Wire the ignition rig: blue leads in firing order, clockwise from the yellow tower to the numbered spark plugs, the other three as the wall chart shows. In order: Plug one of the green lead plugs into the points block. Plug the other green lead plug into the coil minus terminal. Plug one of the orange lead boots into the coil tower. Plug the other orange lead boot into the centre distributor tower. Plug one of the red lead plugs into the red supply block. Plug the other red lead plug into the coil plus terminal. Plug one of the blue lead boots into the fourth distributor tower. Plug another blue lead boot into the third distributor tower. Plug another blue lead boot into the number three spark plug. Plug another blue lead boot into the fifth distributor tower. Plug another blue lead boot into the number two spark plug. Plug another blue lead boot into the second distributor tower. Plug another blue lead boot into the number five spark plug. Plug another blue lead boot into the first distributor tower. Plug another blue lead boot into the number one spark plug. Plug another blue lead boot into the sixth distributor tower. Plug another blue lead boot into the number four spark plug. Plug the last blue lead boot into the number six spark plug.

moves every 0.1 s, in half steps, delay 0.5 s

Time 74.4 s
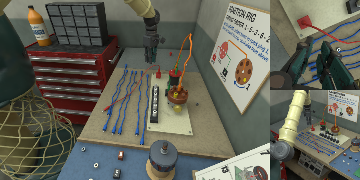C537 R520592451502600499427501431021e440465396

R448496442506468517500
R443498435506466517505
R438502432506466517500e501510414
R436504428504468518504e500512415
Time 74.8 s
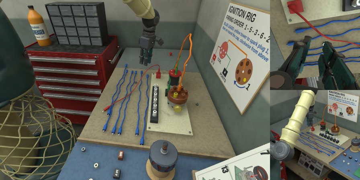C537 R511590442491599506448500415027e443463376

R440504429503468520500e500514429
R445506436501466521503e504516445
R450508445499466521500e507520459
R456508448497468523503
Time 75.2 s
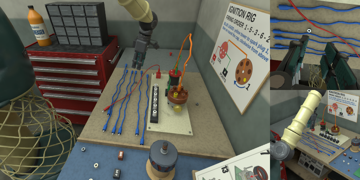C537 R500589429478597508470501404036e443462358

R462508451497468523500
R466506458496468521503
R467506462493468521500
R470506465493468521500
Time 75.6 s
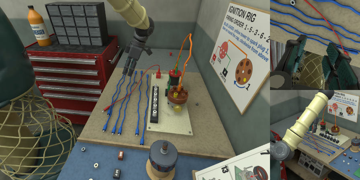C537 R487590415464593503495501400044e443465342

R473508468493470521500e517522511
R476508470490470521500e518522518
R480508472489468520500
R479510473489468520500
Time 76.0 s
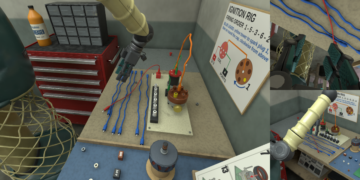C537 R479592404451587491519501402050e445469337

R479510473489468520500
R480512472487470518500
R480516472486470517500
R479520470484468516500e516518538
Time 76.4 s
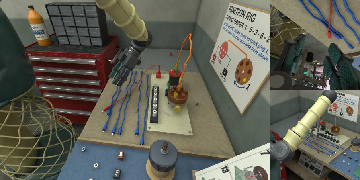C537 R474593397443578474541500409050e448473338

R476528470484468516500
R479534470486470514500
R482534476487478510500
R489528486493486504500
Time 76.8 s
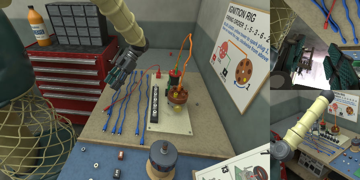C537 R469596391441567455561501421050e451476345

R493516493
hold
R500500500500500500500
hold
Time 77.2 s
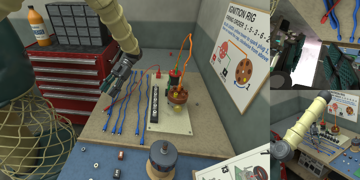C537 R465603385447555436577501437050e454480353

R499502499500502500466
R492514492506506494500
R486530483511508489500e499504456
R484538479514510489500e500508446
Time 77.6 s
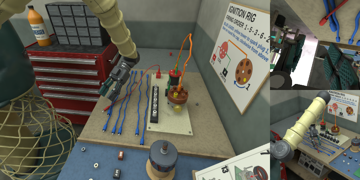C537 R464606383449553432580500440050e455482357

R486542480514510489500e499510451
R491538489508506492500e501512473
R496530499
R500522503
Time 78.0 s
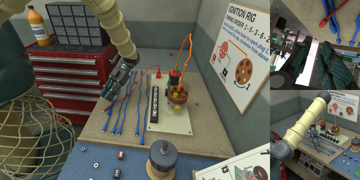C537 R463608382448556435578500438016e455482355

R501518501
R500512500
hold
hold
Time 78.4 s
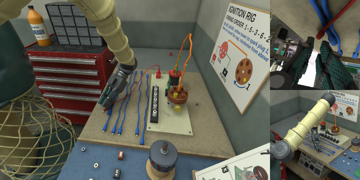C537 R460617378449564442575500434016e456484346

R500500500500500500485
hold
hold
hold
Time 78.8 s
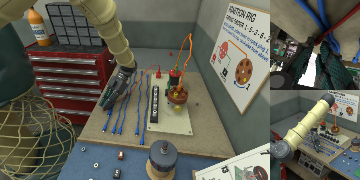C537 R461620379449564442575500434016e457487348

hold
hold
hold
hold
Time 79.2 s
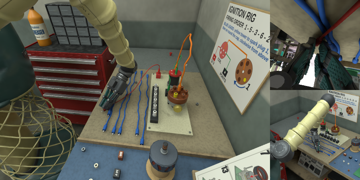C537 R461620379449564442575500434011e457487348

hold
hold
hold
hold
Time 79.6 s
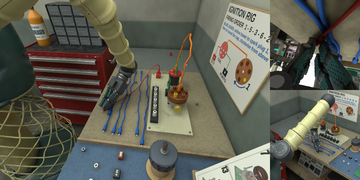C537 R461620379449564442575500434011e457487348

R500478500501502499500
R501456501503504497500e483470475
R510440510508512492500e473460456
R520436520513522487500e467460448
R534444528516526484500e470468451
R542458534516528482500e477478460
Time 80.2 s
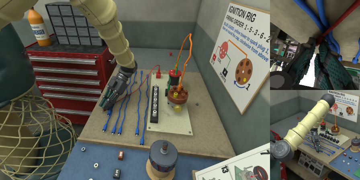C537 R461620379449564442575500434011e457487348

R547470538514528480500e483484469
R550474541514528480500
R551476542513528479500
R552478541511528477500
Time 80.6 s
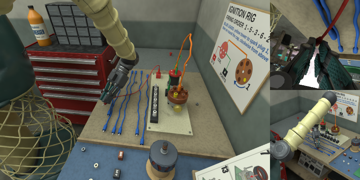C537 R463608381448570451568499427011e452479340

R552480541511526477500e490490487
R552480541510526476500e490490490
R551480540508528475500
R551480540508528475500
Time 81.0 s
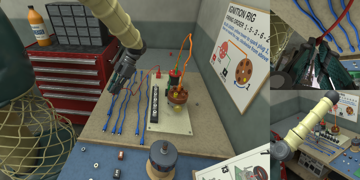C537 R473601389451581470552500414011e448475333

R550480541506528475500
R551480540506528475500
R551480540504528473500e489476523
R550480538501526473500e490476530
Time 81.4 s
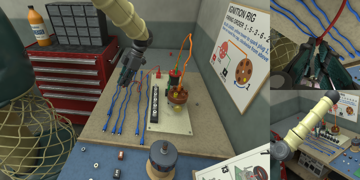C537 R484596397460591485533499406011e446473331

R550480538500526475500
R551480540500528475500
R552480538499528473500
R551478537496528473500
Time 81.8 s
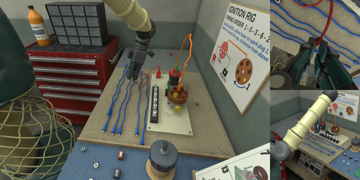C537 R496592406476597497512500401011e443468335

R550478538494528475500
R551480540494526475500e483474588
R554480540491526475500e483480593
R555478538490528476500e483484605
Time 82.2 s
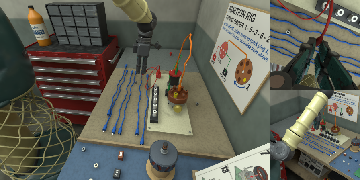C537 R507588414494600501492500400011e441462343

R555476538489528475500e480488613
R554478540489528475500e479498615
R554478540487528476500e482508617
R555480538484528479500e485520617
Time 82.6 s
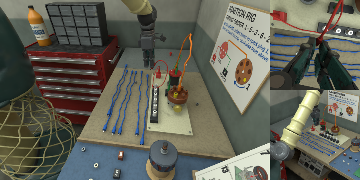C537 R518583422512599497471500404011e438456360

R558482535483526477500e489530613
R558486530483526477500
R559494520482528479500
R559506508483526483500
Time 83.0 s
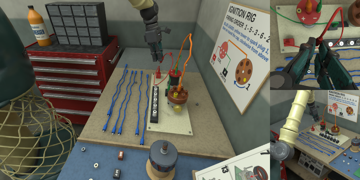C537 R530578431527595486452501412011e434454382

R542522500489516489500
R520528494493506493500
R504518493
hold
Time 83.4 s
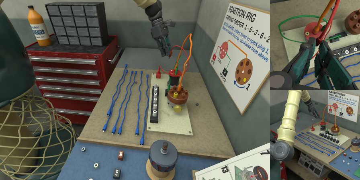C537 R542574438536588470435501424011e432460405

hold
hold
hold
hold
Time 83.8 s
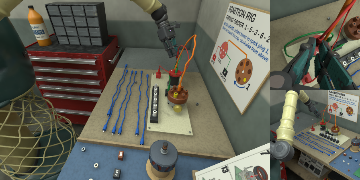C537 R552578439539582458426500433011e435471417

hold
R499500499
hold
hold
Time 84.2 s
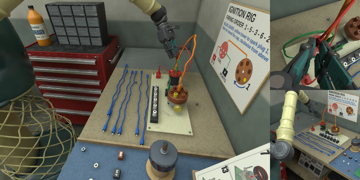C537 R552579439539581457426501433011e435472418

hold
R501518501499500501500
R501540501497500500500e514526508
R501550501497500500500
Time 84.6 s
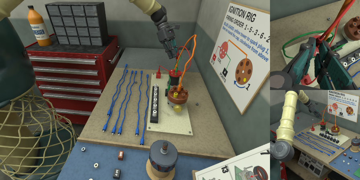C537 R551579438539581457426500433011e435471418

R501546501
R499532501
R499524501
R500520500
